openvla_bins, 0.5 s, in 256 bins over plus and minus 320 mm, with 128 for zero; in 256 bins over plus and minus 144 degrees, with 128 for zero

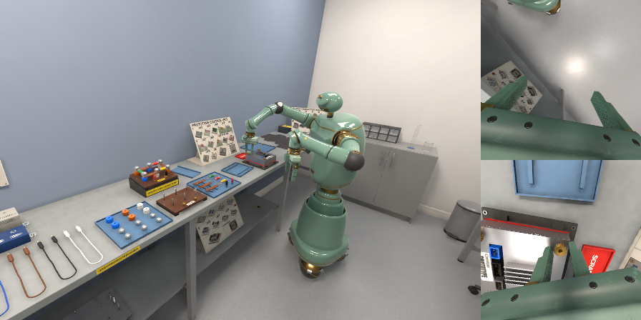R 62 -56 1646, -7 93 37, -97 -16 20, 28. L 273 77 1229, -7 93 37, 8 37 -92, 110. Base. Camera 627, 7 -93 -37

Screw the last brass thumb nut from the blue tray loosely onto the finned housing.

129 123 127 128 127 127 66 128 128 128 128 128 128 255 128 128 128
